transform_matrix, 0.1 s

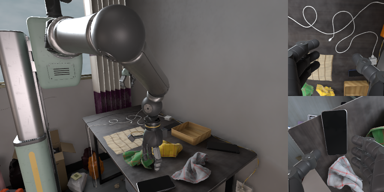R 327 -389 851, 0 1 -100, 20 98 1, 55, tips 0 -37 145, 23 36 147, 0 36 147, -23 36 147. L 522 358 1033, 0 0 -100, 100 7 0, 60, tips 0 39 145, 23 -38 147, 0 -38 147, -23 -38 147. Base. Camera 56 -873 1255, 43 87 -23, 89 -45 -4
right matrix: -0.980 0.198 0.005 0.327 0.198 0.980 0.005 -0.389 -0.004 0.006 -1.000 0.851; gripper: 0.055; thumb: 0.000 -0.037 0.145; index: 0.023 0.036 0.147; middle: 0.000 0.036 0.147; ring: -0.023 0.036 0.147
left matrix: -0.073 0.997 0.001 0.522 0.997 0.073 0.000 0.358 0.000 0.001 -1.000 1.033; gripper: 0.060; thumb: 0.000 0.039 0.145; index: 0.023 -0.038 0.147; middle: 0.000 -0.038 0.147; ring: -0.023 -0.038 0.147
base: 0.000 0.000 0.000

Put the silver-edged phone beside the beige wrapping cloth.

right matrix: -0.980 0.197 0.003 0.326 0.197 0.980 0.005 -0.389 -0.002 0.005 -1.000 0.834; gripper: 0.072; thumb: 0.000 -0.047 0.145; index: 0.023 0.045 0.147; middle: 0.000 0.046 0.147; ring: -0.023 0.046 0.147
left matrix: -0.073 0.997 0.001 0.522 0.997 0.073 0.001 0.358 0.001 0.001 -1.000 1.033; thumb: 0.000 0.040 0.145; index: 0.023 -0.038 0.146; middle: 0.000 -0.038 0.146; ring: -0.023 -0.038 0.146
